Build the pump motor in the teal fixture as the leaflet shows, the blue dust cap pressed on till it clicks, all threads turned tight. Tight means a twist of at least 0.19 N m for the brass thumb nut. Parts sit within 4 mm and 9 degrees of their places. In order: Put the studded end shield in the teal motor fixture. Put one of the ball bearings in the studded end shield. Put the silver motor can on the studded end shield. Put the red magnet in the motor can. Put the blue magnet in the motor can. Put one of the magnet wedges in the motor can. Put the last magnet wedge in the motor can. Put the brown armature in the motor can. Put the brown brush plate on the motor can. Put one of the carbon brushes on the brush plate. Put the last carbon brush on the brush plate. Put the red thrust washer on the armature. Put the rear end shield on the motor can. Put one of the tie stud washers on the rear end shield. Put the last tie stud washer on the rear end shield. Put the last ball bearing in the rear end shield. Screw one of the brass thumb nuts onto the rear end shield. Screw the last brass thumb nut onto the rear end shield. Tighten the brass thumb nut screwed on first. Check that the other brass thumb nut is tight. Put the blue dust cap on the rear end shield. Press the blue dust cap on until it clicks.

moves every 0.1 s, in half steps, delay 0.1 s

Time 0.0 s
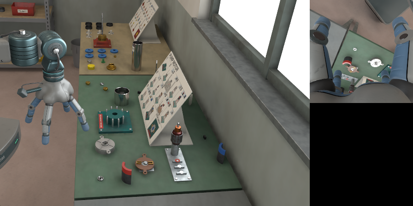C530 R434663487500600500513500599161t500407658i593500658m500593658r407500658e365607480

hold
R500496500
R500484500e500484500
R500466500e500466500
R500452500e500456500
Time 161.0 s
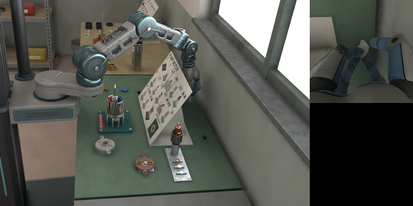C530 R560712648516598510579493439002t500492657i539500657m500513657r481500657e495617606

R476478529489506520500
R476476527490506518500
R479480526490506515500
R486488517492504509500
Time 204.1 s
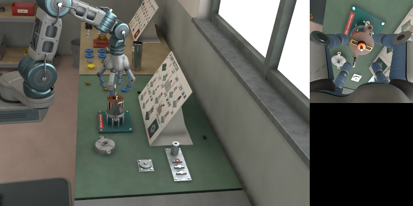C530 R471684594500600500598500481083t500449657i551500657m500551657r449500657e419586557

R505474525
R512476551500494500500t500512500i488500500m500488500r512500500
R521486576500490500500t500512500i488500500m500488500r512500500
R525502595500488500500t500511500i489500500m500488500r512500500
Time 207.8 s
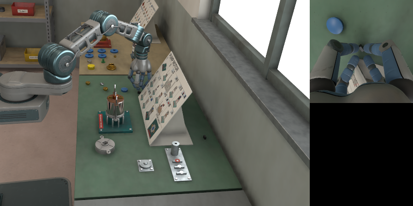C530 R496721669500600497597500474022t500479657i520500657m500520658r480500657e454623622

R501532496e506522499
R500522500e503516500
R498512499e500508497
hold
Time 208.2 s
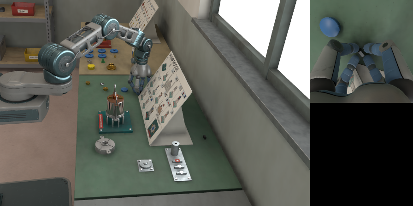C530 R496727668499600496597500474022t500479657i520500657m500520658r480500657e455628623

hold
R500500500i502500500r508500500
Ri492500500r512500497
Ri488500496r513500496
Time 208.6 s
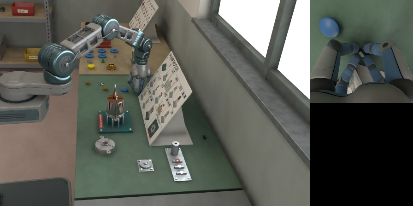C530 R496727668499600496597500474022t500479657i521500657m500520658r482500657e455628623

Rr514500494
Ri492500497r512500494
Rr514500492
Ri493500497
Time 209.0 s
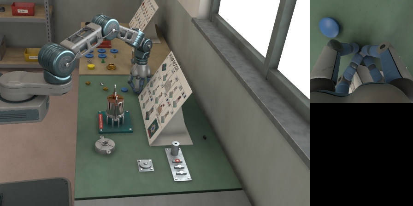C530 R496727668499600496597500474022t500479657i514500657m500520658r492500654e455628623

Ri491500496r511500494
hold
Rr509500495
hold
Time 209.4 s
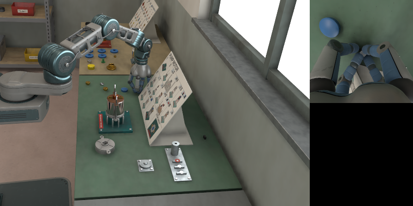C530 R496727668499600496597500474022t500479657i515500657m500520658r493500654e455628623

hold
R500494500
R499488502
R495484506503498500500
R492484509504496498500
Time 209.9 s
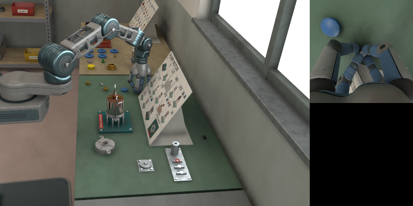C530 R496726668499600497597500474022t500479657i515500657m500520658r493500654e455627623

R491482511504496498500
R491484511504496501500
hold
hold
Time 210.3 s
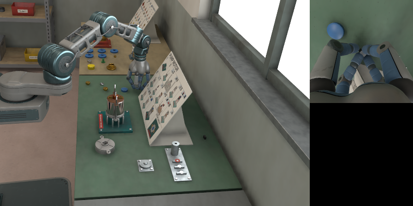C530 R494722671499600500597501477022t500479657i515500657m500520658r493500654e453625622

R500500500
hold
R500502500501500498500
R500512500
R500522500
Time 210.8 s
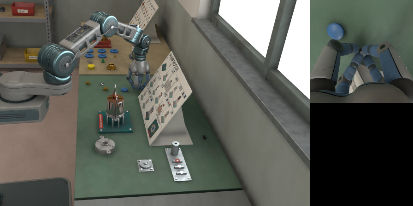C530 R494723671500600500597500477022t500479657i515500657m500520658r493500654e453624622

R500524500
R500516500
R500508500
hold
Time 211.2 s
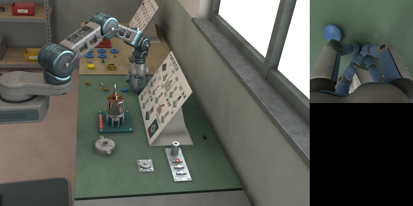C530 R494727671500600500597500477022t500479657i515500657m500520658r493500654e454627622

hold
hold
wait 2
Ri508500500r492500500
hold
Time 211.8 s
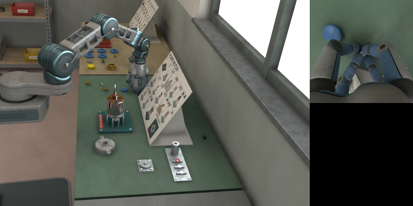C530 R494727671500600500597500477022t500479657i515500657m500520658r493500654e454627622

Ri508500499r492500500
Ri504500500r490500501
Ri499500500r493500503
Ri497500501
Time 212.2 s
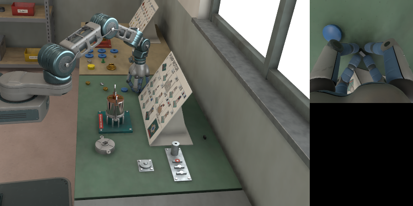C530 R494727671500600500597500477022t500479657i523500657m500520658r483500654e454627622

hold
Ri498500500r500500501
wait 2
R502502501
R502502504
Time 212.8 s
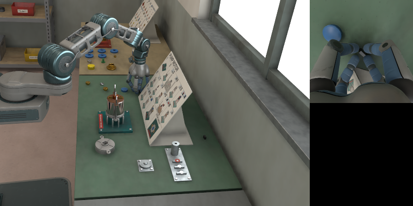C530 R494727671500600500597500477022t500479657i520500657m500520658r480500657e454627622

hold
hold
hold
Ri487500496r508500500
hold
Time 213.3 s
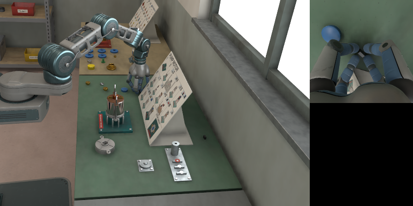C530 R495727671500600500597500477022t500479657i520500657m500520658r480500657e454627623

Ri487500496r508500500
Ri488500495r506500500
Ri487500494r508500499
Rr508500499
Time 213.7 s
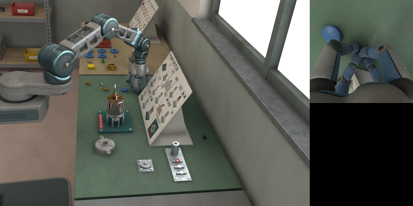C530 R495727671500600500597500477022t500479657i509500655m500521658r486500658e454627623

hold
Rr511500497
Ri488500493r515500494
Rr517500491
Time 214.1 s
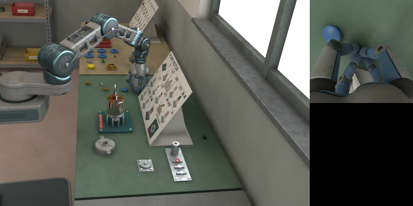C530 R495727671500600500597500477022t500479657i508500655m500521658r486500661e454627623

hold
hold
Ri500500502r496500499
Ri497500501
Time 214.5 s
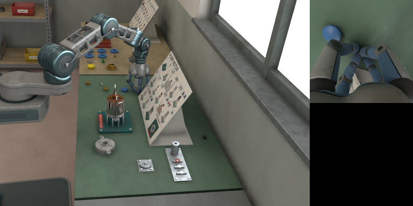C530 R495727671500600500597500477022t500479657i509500655m500521658r487500660e454627623

R500504500i495500500
Ri495500500
Ri497500500r498500500
Ri499500500
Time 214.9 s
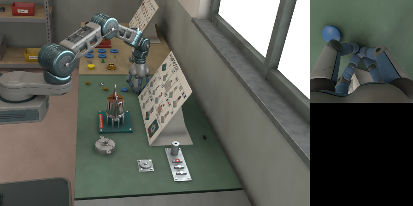C530 R495727672500600500597500477022t500479657i507500658m500521658r483500659e454627623

hold
hold
Ri503500499r499500500
Ri506500500r498500500
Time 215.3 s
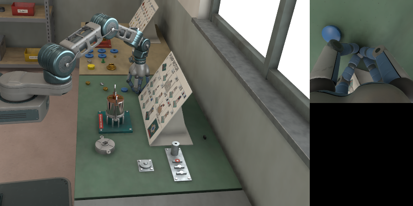C530 R495727672500600500597500477022t500479657i508500658m500521658r483500659e454627623

Ri508500500
Ri503500500r497500500
Ri491500494r499500500
Ri484500491r515500493
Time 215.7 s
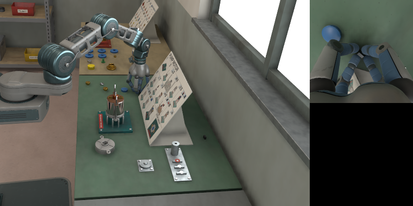C530 R495727671500600500597500477022t500479657i514500658m500521658r483500658e454627623

Ri484500491r516500493
Ri487500492
Ri484500489
hold
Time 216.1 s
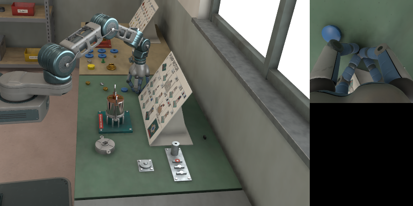C530 R495727671500600500597500477022t500479657i507500654m500520658r485500657e454627623

Ri484500489
Ri484500489
hold
hold
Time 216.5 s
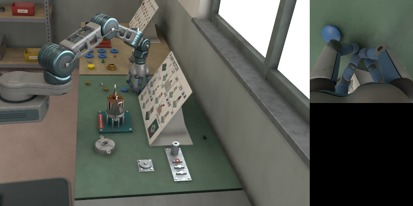C530 R495727671500600500597500477022t500479657i506500653m500520658r485500658e454627623

Ri497500498r507500497
Ri501500500r501500500
Rt500498500i502500500m500502500r498500500
Rt500497500i502500500m500503500r496500500
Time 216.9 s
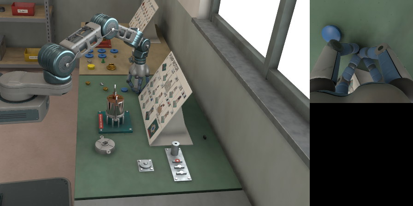C530 R495727671500600500597500477022t500479657i508500654m500521658r485500658e454627623

Rt500498500m500502500
hold
hold
hold
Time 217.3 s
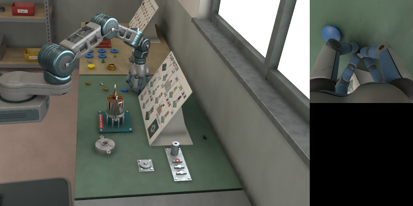C530 R495727671500600500597500477027t500477658i509500654m500522658r481500658e454627623

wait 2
Rt500493500i515500502m500507500r489500500
Ri517500503
Rt500495500i516500503r489500500
Ri510500502r495500500
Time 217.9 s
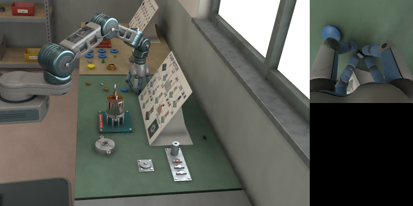C530 R495727671500600500597500477036t500472658i519500656m500527658r475500658e454627623

hold
Rr501500500
Rr501500500
Ri501500500
R500492500
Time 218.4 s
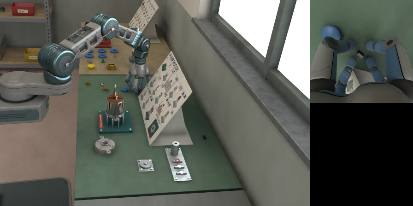C530 R495727671500600500597500477039t500471658i529500657m500529657r471500657e454627623

R499480502
R497468503500484500500
R493460505500458500500
R489462507500436500500
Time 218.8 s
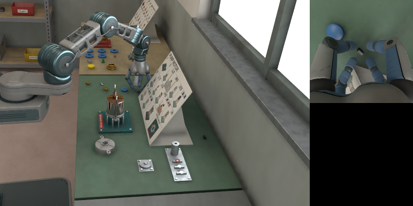C530 R494722672500600500599500486040t500471658i529500657m500529658r471500657e453625622

R485470509500420500500
R485478509500414500500
R485482509500412500500e491498495
R485482509500412500500e491500495
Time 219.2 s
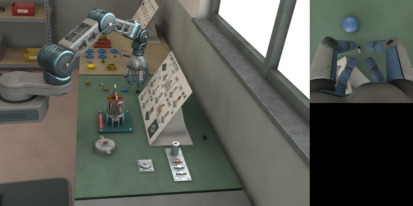C530 R491716673500600500590500543040t500471658i529500657m500529658r471500657e451622621

R487482507500412500500
R487484507500418500500
R488486506498430499500
R492492504498454499500
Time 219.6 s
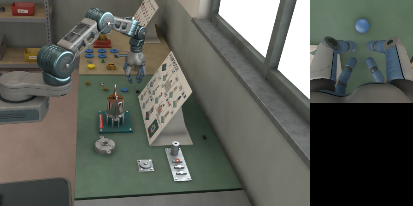C530 R488713675500600501549499587040t500471658i529500657m500529658r471500657e449621621

R496496502499478502500
hold
hold
hold
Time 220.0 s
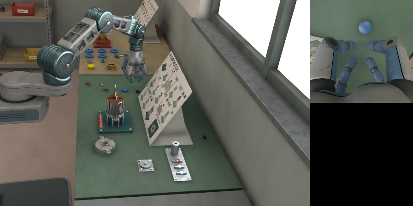C530 R487712675500600500534500594040t500471658i529500657m500529658r471500657e449620621

Rt500497501i505500502m500503501r495500502
Rt500481505i520500505m500519505r480500505
Rt500460505i564500499m500542505r436500499
Rt500446500i576500489m500555500r424500489
Rt500456495i567500482m500548495r433500482
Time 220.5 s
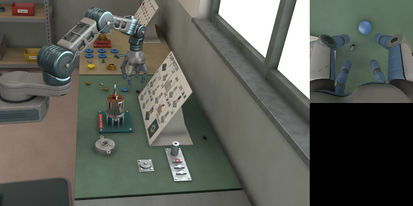C530 R488712675500600500535500594092t500443663i565500663m500554663r436500663e449620621

Rt500473494i538500482m500530494r462500482
Rr481500488
Ri510500492r490500492
Ri507500494r493500494
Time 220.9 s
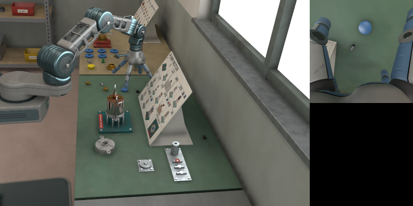C530 R488712675500600500535500594161t500407657i616500645m500592658r383500644e449620621

R501500498t500512500i507500494m500488500r494500495
R504500498501498498500m500488500
R507500498501494498500t500511500m500489500
R510498498500492500500t500511499m500490499
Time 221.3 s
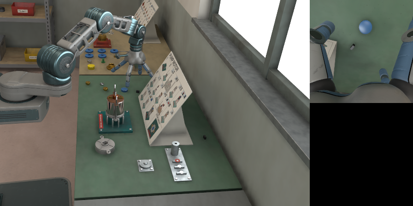C530 R488712675500600500534500594146t500418658i623500639m500583658r377500639e449620621

R510498498500492500500t500511500m500490500
R508500496500492500500t500511500m500489500
R508500496500492500500t500512500m500489500
R508498496t500512500m500489500
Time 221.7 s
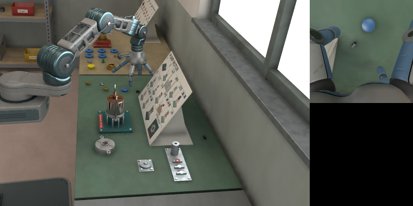C530 R490712675500600500528500596122t500430658i624500638m500572658r376500639e449621621

R507498495500496500500t500512500m500489500
R507498495500496500500t500512500m500489500
R508498494500496500500t500512500m500489500
R508496494500496500500t500512500m500489500
